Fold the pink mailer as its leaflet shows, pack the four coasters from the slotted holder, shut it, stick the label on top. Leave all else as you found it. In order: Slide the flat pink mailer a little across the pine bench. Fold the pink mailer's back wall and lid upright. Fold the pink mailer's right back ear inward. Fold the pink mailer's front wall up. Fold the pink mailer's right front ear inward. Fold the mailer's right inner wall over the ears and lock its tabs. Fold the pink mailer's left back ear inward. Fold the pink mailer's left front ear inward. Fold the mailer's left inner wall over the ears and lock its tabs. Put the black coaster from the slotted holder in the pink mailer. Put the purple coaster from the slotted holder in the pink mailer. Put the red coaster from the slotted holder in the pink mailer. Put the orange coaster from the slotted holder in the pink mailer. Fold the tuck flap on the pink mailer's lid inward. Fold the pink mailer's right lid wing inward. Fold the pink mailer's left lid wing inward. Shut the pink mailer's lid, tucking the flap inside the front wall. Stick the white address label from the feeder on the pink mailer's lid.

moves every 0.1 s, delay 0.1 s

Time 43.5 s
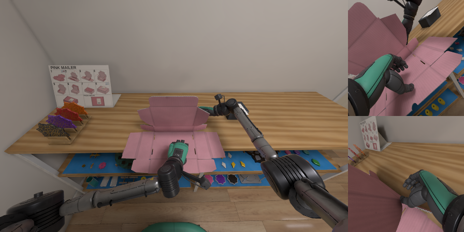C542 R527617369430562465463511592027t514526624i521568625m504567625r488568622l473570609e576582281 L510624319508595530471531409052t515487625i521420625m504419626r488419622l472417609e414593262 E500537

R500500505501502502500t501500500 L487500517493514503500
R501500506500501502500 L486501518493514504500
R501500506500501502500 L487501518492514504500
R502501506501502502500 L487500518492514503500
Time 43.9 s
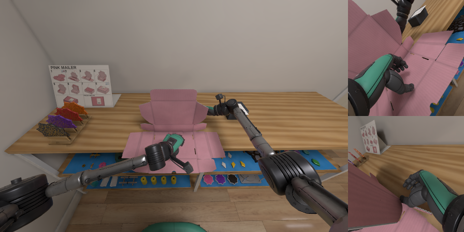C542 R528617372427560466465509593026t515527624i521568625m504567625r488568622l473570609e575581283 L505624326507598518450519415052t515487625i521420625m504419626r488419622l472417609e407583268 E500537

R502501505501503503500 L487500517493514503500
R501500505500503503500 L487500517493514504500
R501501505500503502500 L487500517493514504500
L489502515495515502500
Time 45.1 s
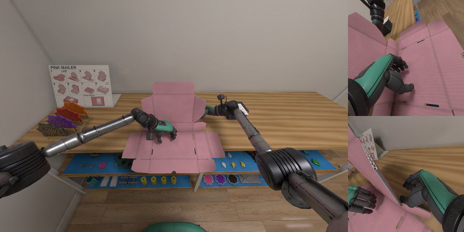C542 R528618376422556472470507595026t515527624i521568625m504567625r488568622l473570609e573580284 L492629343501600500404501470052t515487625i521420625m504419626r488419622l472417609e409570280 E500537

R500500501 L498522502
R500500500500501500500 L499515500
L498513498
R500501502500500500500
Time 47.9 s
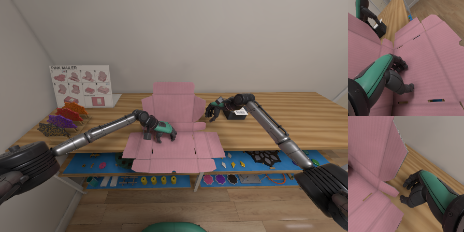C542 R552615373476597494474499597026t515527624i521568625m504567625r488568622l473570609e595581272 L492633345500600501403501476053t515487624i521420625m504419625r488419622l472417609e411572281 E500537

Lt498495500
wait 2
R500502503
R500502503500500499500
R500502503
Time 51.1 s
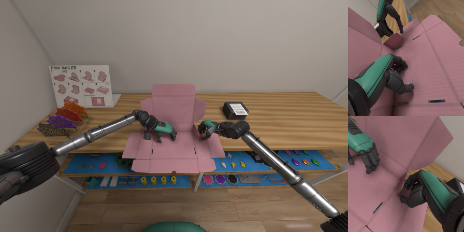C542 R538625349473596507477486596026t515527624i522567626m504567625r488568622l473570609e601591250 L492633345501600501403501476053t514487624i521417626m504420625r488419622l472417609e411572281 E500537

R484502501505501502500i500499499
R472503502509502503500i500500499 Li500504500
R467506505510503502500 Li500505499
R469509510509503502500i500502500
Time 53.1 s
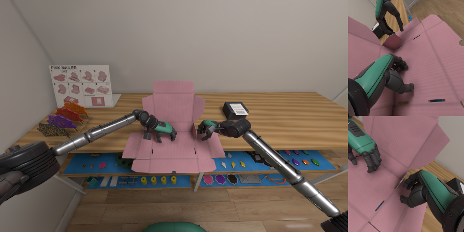C542 R538623347473596504476489596026t515527624i521567625m504567626r488568622l473570609e601590250 L492633345500600501403500476051t515486624i521421625m504419625r488419622l472417609e411572281 E500537

R513486488t500497500i500503500m500503500r500503500l500502500e518488490 Lt504501500
R523473475502499500500t500492500i500508500m500508500r500508500l500508500 Li499496500
R516475469508496500500t500487500i500513500m500513500r500511500l500511500 Li499496501
R501485469513493500500r500510500
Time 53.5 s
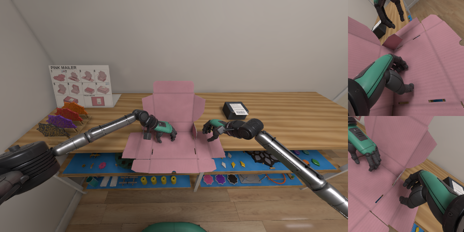C542 R544616340474596507475486596035t515522624i521572625m504572626r488573622l473575609e608586245 L492633345500600501403501477051t515486624i521421625m504419625r488419622l472417609e411572281 E500537

R492492470515491500500l500506500
R489495472516490500500 Lt503501501i500495501
R489496473517490500500
R489496473517490500500
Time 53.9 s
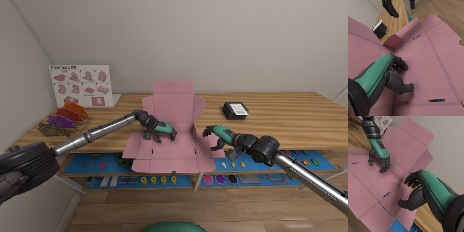C542 R541612328472592526463465586052t515513624i521580625m504581626r487581622l473583609e616579231 L492633345501600501403501477051t516486624i521421626m504419625r488419622l472417609e411572281 E500537

R488498473516490501500
R486502473516490502500 Lt502502500
R482510474515489504500 Lt502503500i499494500
R478519474513488507500
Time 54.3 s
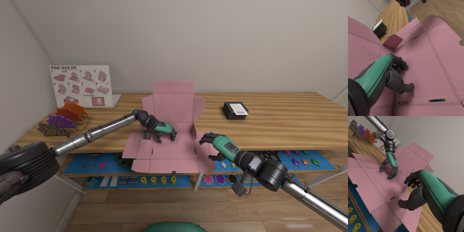C542 R534612316463582545452442566053t515513624i521580625m504581626r488581622l473583609e618575215 L492633345501600501403501476051t515486624i521421626m504419625r488419622l472417609e411572281 E500537

R475527475512487509500
R474532477511487510500 Li500494500
R473534478510487510500
R472535479509488510500 Lt502503500
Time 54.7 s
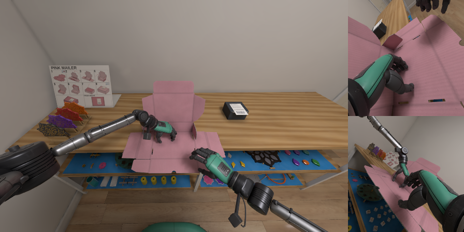C542 R522624305444567549450426545053t515513624i521580625m504581626r488581622l473583609e616579217 L492633345501600501403501476051t515486624i521421625m504419625r488419622l472417609e411572281 E500537

R473538487506490508500 Li500493500
R474538499503493505500 Lt502504500
R481526515501496503500
R490509526500499501500
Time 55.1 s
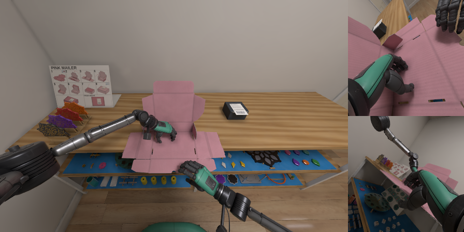C542 R511638304434558547453419534053t515513624i521580625m504581626r488581622l473583609e608590224 L492633345501600501403501476052t515486624i521420625m504419625r488419622l472417609e411572281 E500537

R496487520
R499471508
R501464506 Lt501504501
R500464510
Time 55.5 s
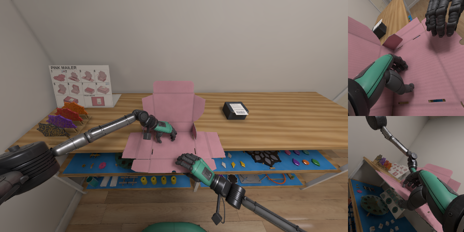C542 R510631309434558547453419534054t515512624i521580625m504581626r488581622l473583609e608589227 L492633345501600501403501476052t516486624i521420625m504420625r488419622l472417609e411572281 E500537

R500466519500500499500
R500470526499500498500t498505500
R499478532497501496500t498507500
R500487536496502494500t497509500 Li501498501
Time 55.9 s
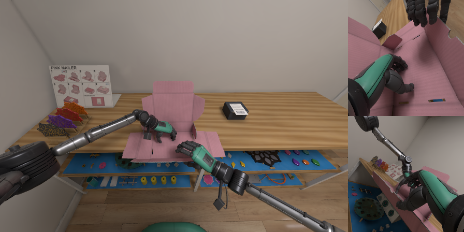C542 R510617318436561546451421537059t518507624i521580625m504581626r488581622l473583609e612584234 L492633345500600501403500476053t515486624i521417625m504420625r488419622l472417609e411572281 E500537

R504497539496503494500t496511499 Li501499501
R507506538496503494500t495511499
R509512532496503494500t493510499 Lt500502500i501498500
R509514524497502495500 Lt500495500i500502500m500501500
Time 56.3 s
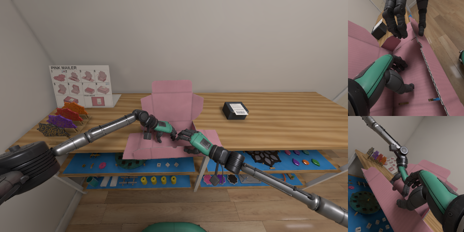C542 R512618332443569544446428544050t519516624i521580625m504581626r488581622l473583609e612581246 L492633346501600501403501476054t515487625i521416626m504419625r488419622l472417609e411572281 E500537

R506511514498501496500t492504500 Lt500489499i500505500m500503500
R503506507t493501500 Lt501486498i500508499m500504499
Rt493498500 Lt501487498
Rt492497500 Lt501491499m500501500
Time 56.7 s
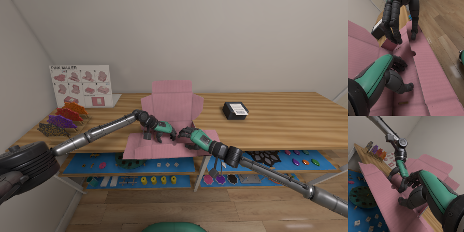C542 R514620335445572543444431546046t517520624i521580625m504581626r488581622l473583609e612579250 L492634345501600501403501476045t515480624i520417625m504423624r488419622l472417609e411572281 E500537

R501503502501500500500t492495500 Lt501499500i501506500m500499500
R500498499502496502500t492494500 Lt500503501i501505501m500498501
R498492494503494503500t492493500 Lt500504501i501504500
R495491484503497504500t495493500 L498510498499502501500t500505501i501503500m500498500
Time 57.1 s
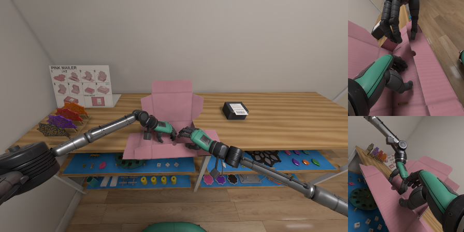C542 R513617334442569542444428541050t513515624i521580625m504581626r488581622l473583609e613578250 L492633345501600501403501476044t515479624i520419625m504422625r488419622l472417609e411572281 E500537

R492493474504500504500 L497510497499503501500t500505501
R493497472504501504500t499497500 L497510496499504501500i500501500e501499501
R497500476503500504500t501498500 L497510497499504501500t500506500
R499504482502499504500t502500500 Lt500506501
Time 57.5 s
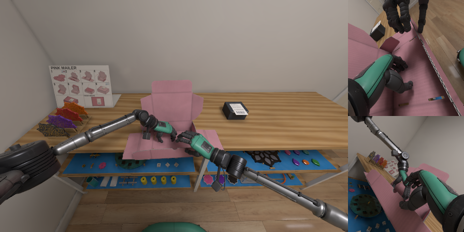C542 R511615323438564546449423538055t509511624i521580625m504581626r488581622l473583609e613582238 L492634345501600501402501481044t515479624i520420625m504420625r488419622l472417609e412571282 E500537

R500506487502499503500t503501500 Lt500507501
R500506488502499502500t504502500
R500505489501499502500t504502500 Li501500501
R500503493t503502500 L497510497
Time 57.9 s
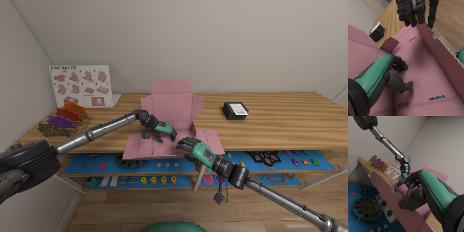C542 R511617317435560546451420535054t513512624i521580625m504581626r488581622l473583609e613583233 L492634345501600500402501481044t516479624i520420625m504421625r488419622l472417609e412571282 E500537

hold
hold
hold
R512494495t500506500i500494500m500494500r500494500l500495500 L497491497t499509501i501497500m500497501r500498500l500498500
R524488490t500511500i500489500m500488500r500489500l500490500 L497474496500499502500t499518502i501489501m500488502r500489501l500492498
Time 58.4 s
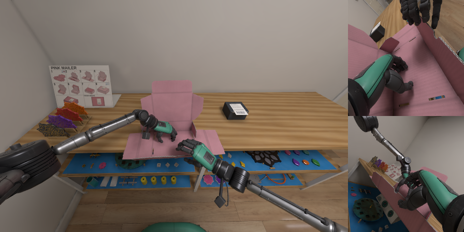C542 R511617316434560546452420535052t515513624i521580625m504581626r488581622l473583609e615582232 L492633344501600500402501481046t515481624i520419626m504420625r488419622l472417609e411570282 E500537

R526487490497502499500t500512500i500488500m500488500r500488500l500489500 L496467496501492501500t500525500i500480500m500478501r500478500l500483495
R522489493493504499500t500504500i500498500m500499500r500495500l500494500 L493474491500485500500t500524498i500479499m500477500l500481493
R516493497491505498500t501513497i499494498m500497498r500497500l500496500 L491481489500482499500r500488499
R511496501490506498500t500502500i500498500m500498500 L490485490500481499500i500494498m500493499r500493499
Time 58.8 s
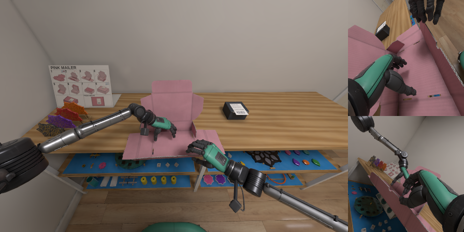C542 R522612312437564545452423542032t515524624i521571625m504571626r488570622l473572609e621572226 L489622342500600501406500467096t515509624i521397625m504397626r487398622l472399604e403566278 E500537

R510497504490507498500t500505499i500496500m500496499 L490487490499481500500
R511497504490507497500t501512497i500493499m500495499 L491486490499481500500
R511498503490506497500t500499500i500501500m500499500 L492487489500482500500
R511498503490506497500t500505499i500497499m500498500 L493488489500482500500
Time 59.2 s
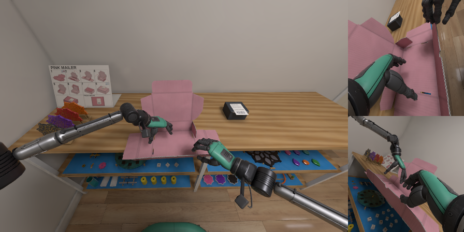C542 R527611313444572540454432558016t516534622i521564624m504566624r488568622l473570609e622569223 L485616337500600500419500442096t515512623i521397625m504394626r487393622l472396602e396564273 E500537

R511497503490507497500t499491502i500504501m500502501 L499492488501481500500
R511497503490507498500 L506496487502481499500e498502497
R510497504490506498500 L510499487502481499500
R511498504489506497500t500497501 L511500487502482499500
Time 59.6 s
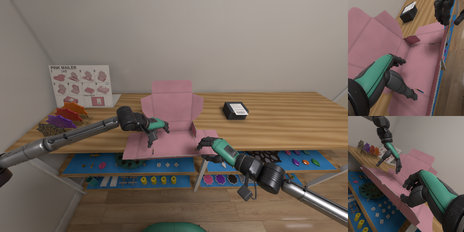C542 R532610315450580533458444572024t515528624i521567625m504567625r488568622l473570609e623568222 L486613332501600503438503421096t515512623i521397625m504394626r487393622l472396602e395564271 E500537

R511497504490507497500 L512500487502482499500
R511497503490507497500 L512499486502481499500
R511497503490506497500 L512499486502481499500
R511497504490506497500 L513502487502482499500
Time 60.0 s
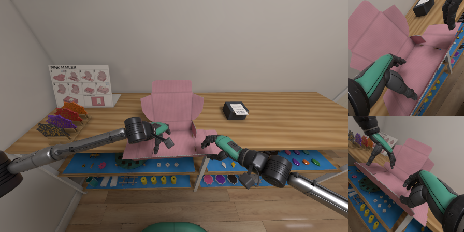C542 R536609316456586526463456582027t515526624i521567625m504567625r488568622l473570609e624566222 L490612327501600506460506409096t515512623i521397625m504394626r487393622l472396602e398569272 E500537

R511498505490507498500 L512511489504482499500
R512499506490507498500 L510522492506482499500
R518503509492505498500 L509536495507483499500e521524497
R522507512495503498500 L509544498508485500500e522523496
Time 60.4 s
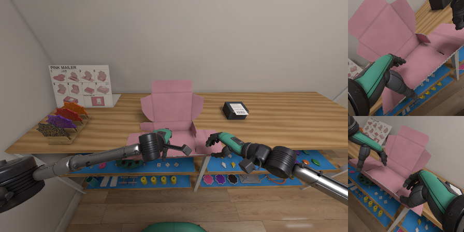C542 R542609318461591516471472591027t515526624i521567625m504567625r488568622l473570609e625563225 L495619323501599513490513401096t515512623i521397625m504393626r487393622l472396602e408580272 E500537

R515505509 L506539500505490500500
R505502504 L502530501502496500500
R500500500500500500500 L499523502
L499518501
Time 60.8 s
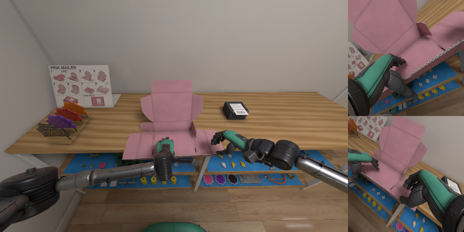C542 R547611321462592514472475593027t515526624i521567625m504567625r488568622l473570609e626560227 L497633323500598519502519402096t515512623i521397625m504393626r487393622l472396602e413585270 E500537

L496511502498506501500
L492506503496513501500
R500501502 L490504505494517501500t500499500
L490502504494517501500i500497499m501502501e479481502
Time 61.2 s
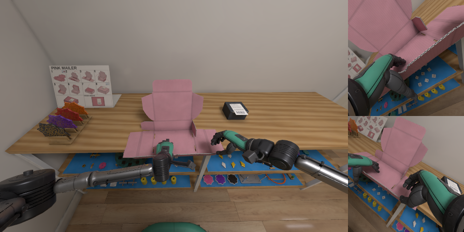C542 R547611321462592514473475593027t515526624i521567625m504567625r488568622l473570609e626560227 L495636325501598518490518402096t515513623i521396625m503392625r487393622l472396602e408582270 E500537

L490502504494517501500
L490502504493517501500i500496499m501502501
L490502504493517501500i500499499m501502501
L491503504493516501500
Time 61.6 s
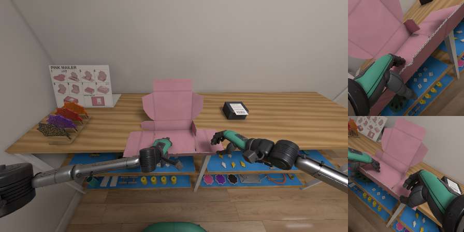C542 R547611321462592514473475593027t515526624i521567625m504567625r488568622l473570609e626560227 L492635326503599512466512407096t515512623i521394624m503393625r487393622l472396602e400575270 E500537

L494504503495511501500m502502501
Li500498500
Li500497499m502501502
Lm501500502
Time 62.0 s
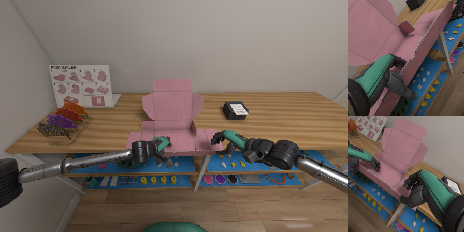C542 R547611321462592514473475593027t515526624i521567625m504567625r488568622l473570609e626560227 L490635327504599509454510412096t515512623i521396625m504394625r487393622l472396602e398572270 E500537

hold
hold
Lt500499499
hold
Lt500498500m501499501
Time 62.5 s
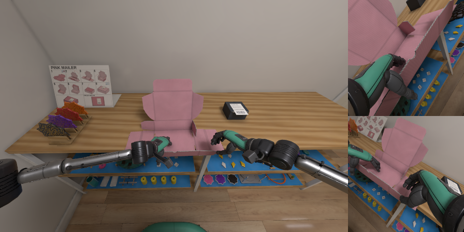C542 R547611321462592514473475593027t515526624i521567625m504567625r488568622l473570609e626560227 L490635327504599510454510412096t515511623i521394624m504395626r487393622l472396602e398572270 E500537

Lt500497501
hold
hold
Lm501499500
hold
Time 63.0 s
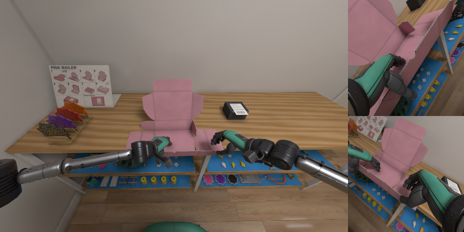C542 R547611321462592514473475593027t515526624i521567625m504567625r488568622l473570609e626560227 L490635327504599510454510412096t516508623i521394624m504394625r487393622l472396602e398572270 E500537

Lm501498500
L500505499
hold
hold
L500505500
hold
Lm501499501
hold
hold
hold
hold
Lt501500500
hold
hold
Lm501498501
hold
Lt499500500
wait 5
Lm501498500
hold
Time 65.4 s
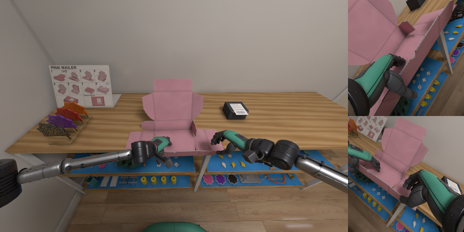C542 R547611321462592514473475593027t515526624i521567625m504567625r488568622l473570609e626560227 L490635326504599509454510412096t516508623i521394624m504394625r487393622l472396602e398572270 E500537

hold
hold
hold
hold
Lt499500500
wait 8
Lt501500500
hold
hold
hold
hold
R500513505500501500500 L500507500
R500525509 L500509500
R499530507500501500500 Lt499500500
R499528506 Lm501498501
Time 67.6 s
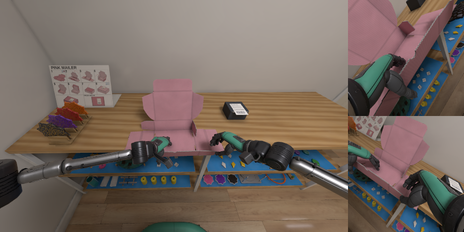C542 R547617323462592514473475593027t515526624i521567625m504567625r488568622l473570609e623568228 L490635327504599510454511412096t516508623i521394624m504394625r487393622l472396602e398572270 E500537

R499517518500503500500
R498503533500506500500
R490496537500507500500
R482496534500507500500
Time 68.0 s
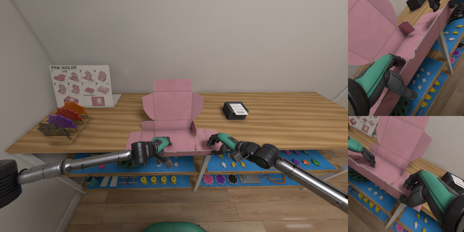C542 R546623332463592516479475594027t515525625i521567625m504567625r488568622l473570609e616580233 L490635327504599510454511412096t515508623i521394624m504392625r487393622l472396602e398572270 E500537

R473499526501507500500
R466502517500505500500t501502500 Lt500501500m501500502
R463506508497503499500 Lt500503500
R464509502495502497500 Lt500504500
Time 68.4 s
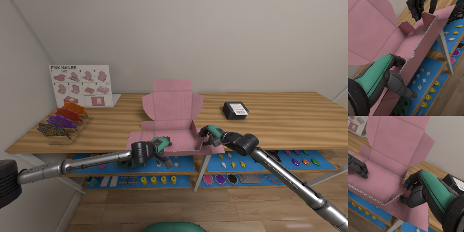C542 R534622341464592518486475596026t514526624i521567625m504567625r488568622l473570609e602593241 L490635327504599510454511412096t515508623i521394624m504392625r487393622l472396602e398572269 E500537

R468512497491498495500 Lm501501501
R473511494489493495500t502500500
R479509490487490495500
R483508488488490496500 Lm501502501
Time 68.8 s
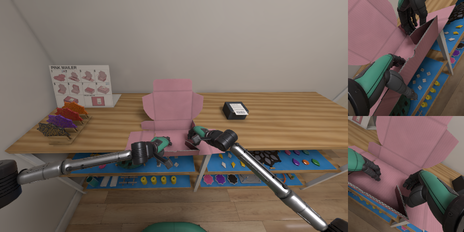C542 R521627339470595504479490597025t515527624i521568625m504567625r488568622l473570609e594596249 L490635327504599510454511412096t515512623i521394624m504392625r487393622l472396602e398572269 E500537

R490504492493494498500t502499500
R498501498
R508498506505504501500t501498500
R516495512510509503500 Lm500503502
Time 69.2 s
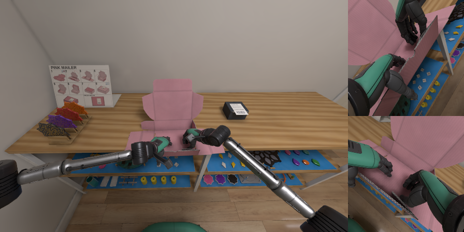C542 R518628335473596494473498596025t516528624i521568625m504567625r488568622l473570609e594596250 L490635327504599510454511412096t515512623i521394624m504392625r487393622l472396602e398572269 E500537

R523493513513511505500 Lt499500500
R528492512513509506500
R533490508511504505500t499499500
R534489504508500504500t499500500 Lm501504502
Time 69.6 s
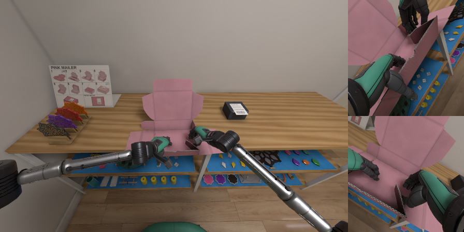C542 R528624341467593515487479597027t516526624i521568625m504567625r488568622l473570609e600594241 L490635327505599510454511412096t515513623i521394624m504392625r487393622l472396602e398572269 E500537

R522492502504499502500
hold
hold
Lm501504501
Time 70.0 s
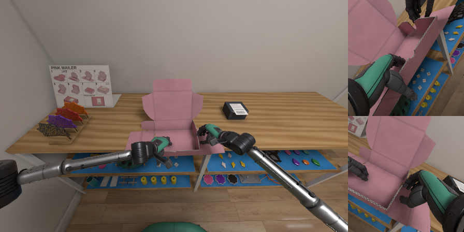C542 R536621342464591520486473595027t515526624i521568625m504567625r488568622l473570609e605591239 L490635327505599510454511412096t515512623i521394624m504393625r487393622l472396602e398572269 E500537

R503498501t500497500i500503500m500504500r500503500l500503500
R516486498502499499500t500491500i500509500m500509500r500509500l500509500 Lt501500500m501505501
R528476496505499498500t500488500i500512500m500512500r500511500l500512500
R525479493509499496500r500509500
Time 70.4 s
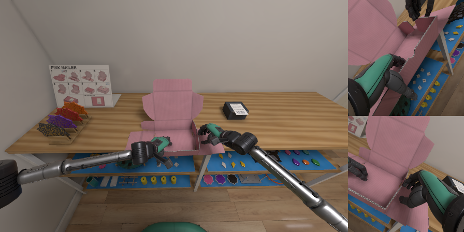C542 R540617341465591522485471595037t515521624i521573625m504573625r487574622l473576610e610586236 L490635327505599510454511412096t515512623i521394624m504393625r487393622l472396602e398572269 E500537

R515488492514498495500r500505500
R510494492516497494500 Lm501505502
R509495492516497493500t500499500
R510495492517498493500
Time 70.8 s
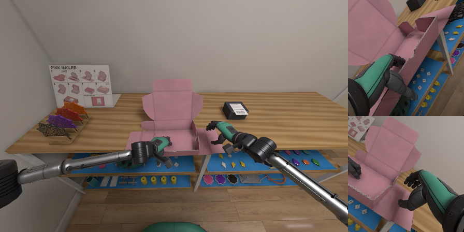C542 R547612338471587540480454586051t515514624i521580625m504580625r487580622l473582609e614583226 L490635327504599510454511412096t516512623i521394624m504393625r487393622l472396602e398572269 E500537

R510497491517497495500
R512502490515494499500 Lt499500500
R513508489512491503500 Lm501506503
R514513489510489507500
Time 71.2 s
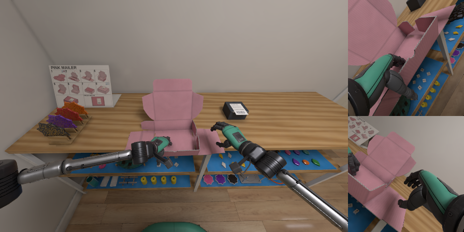C542 R552610334472577557472436572052t515513624i521580625m504580625r487581622l473583609e615580215 L490635327504599510454511412096t515513623i521394624m504393625r487393622l472396602e398572269 E500537

R514515490508488510500 Lt500499500
R513516490507487511500
R513516490507487511500
R513516490507487511500
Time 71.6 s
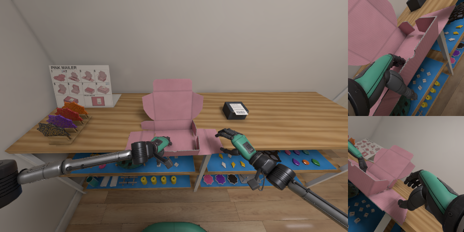C542 R557616329451564559470424557052t515513624i521580625m504580625r487581622l473583609e619573217 L490635327504599511454511412096t515512623i521394624m504393626r487393622l472396602e398572269 E500537

R513517490507487510500 Lt500499500
R513522493507487510500 Lm500506501
R511529497506489509500
R505537506504493505500 Lt500499500
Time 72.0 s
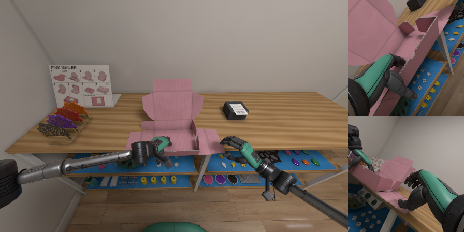C542 R562624325432549555473414543052t515513624i521580625m504580625r487581622l473583609e617579224 L490635327504599510454511412096t515511623i521394624m504393625r487393622l472396602e398572269 E500537

R500538516 Lt500499500
R498525526500499500500 Lm501506502
R499508529 Lt500498500
R500484521
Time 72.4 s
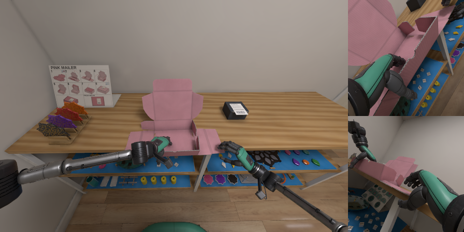C542 R562636332428545553474412539052t515513624i521580625m504580625r487581622l473583609e608588235 L490635327504599510454511412096t515510623i521394624m504393625r487393622l472396602e398572269 E500537

R500465509499501500500 Lt500498500
R498456503499501502500 Lt500499501m501506502
R493455502499500504500
R486457503500500507500
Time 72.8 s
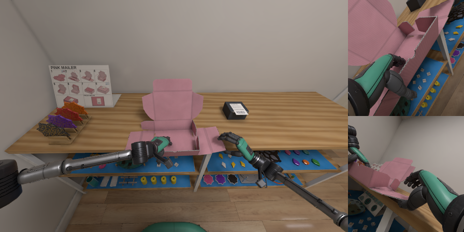C542 R561622336427544553475412540053t515512624i521580625m504580625r487581622l473583609e615581232 L490635327504599510454511412096t515508623i521394624m504393625r487393622l472396602e398572270 E500537

R480460504500500509500
R473465504500500509500t500503500 Lt500500499m501507502
R468470503500500510500
R463476502500500510500
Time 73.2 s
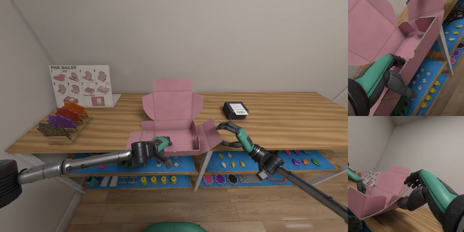C542 R551605337422535552486409540054t515511624i521580625m504580625r487581622l473583609e615581231 L490635327504599510454511412096t516507624i521394624m504393625r487393622l472396602e398572269 E500537

R462485503499500510500t500504500
R474509504500500507500
R489531505500499504500t501503500
R496537506501495498500
